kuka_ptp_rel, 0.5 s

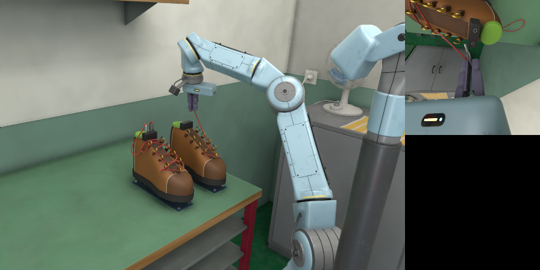R joints -144 -35 -115 59 -83 123 41, 599 -71 242, 8 -12 -99, 93 37 3, 5. Torso joints 340. Base. Camera -193 708 563, 64 -68 -36, -71 -70 5

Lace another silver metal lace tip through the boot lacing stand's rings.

PTP_REL {A1 7.16, A2 3.88, A3 15.08, A4 6.93, A5 5.29, A6 -11.03, A7 -39.17}
GRIP(0.0)
